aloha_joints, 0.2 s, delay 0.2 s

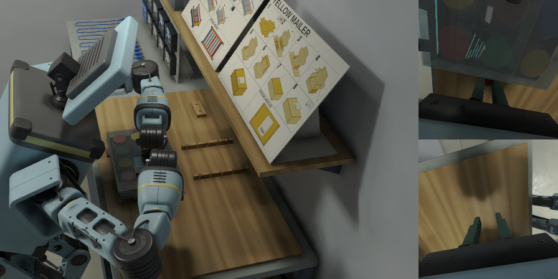R joints 141 64 -100 137 -76 90 -18, 348 -254 131, 0 0 -100, -100 0 0, 32. L joints 125 1 -93 105 95 -85 14, 356 -77 78, 1 0 -100, 100 0 1, 16. Torso joints 388. Base. Camera 109 -1213 1208, 28 73 -62, 95 -30 8
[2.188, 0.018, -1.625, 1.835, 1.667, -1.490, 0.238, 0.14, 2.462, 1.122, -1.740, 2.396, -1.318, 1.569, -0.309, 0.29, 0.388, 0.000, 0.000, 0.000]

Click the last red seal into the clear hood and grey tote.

[2.193, 0.012, -1.643, 1.831, 1.674, -1.474, 0.235, 0.00, 2.463, 1.123, -1.739, 2.394, -1.317, 1.571, -0.312, 0.29, 0.387, 0.000, 0.000, 0.000]
